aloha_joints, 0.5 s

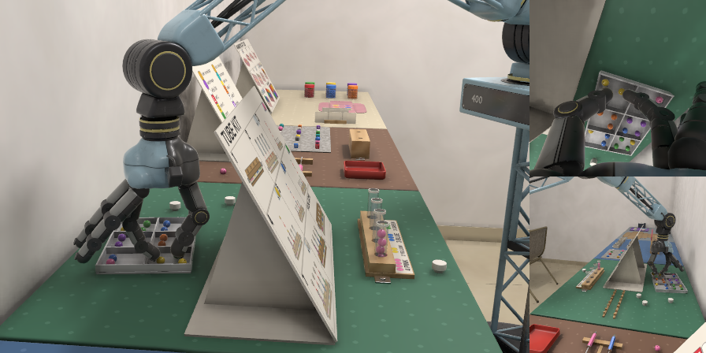R joints -9 64 4 61 -4 56 13, 910 161 37, -1 0 -100, 100 0 -1, 16, tips 0 -20 176, 30 125 157, 0 19 178, -30 125 157. Torso joints 498. Base. Camera 1054 1055 402, -31 -91 -27, -95 32 1
[-0.156, 1.109, 0.061, 1.072, -0.062, 0.974, 0.224, 0.10, 0.000, -0.020, 0.176, 0.030, 0.125, 0.157, 0.000, 0.019, 0.178, -0.030, 0.125, 0.157, 0.498, 0.000, 0.000, 0.000]

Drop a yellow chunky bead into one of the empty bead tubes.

[-0.157, 1.092, 0.061, 1.108, -0.062, 0.956, 0.226, 0.10, 0.000, -0.021, 0.176, 0.030, 0.125, 0.157, 0.000, 0.018, 0.178, -0.030, 0.125, 0.157, 0.498, 0.000, 0.000, 0.000]
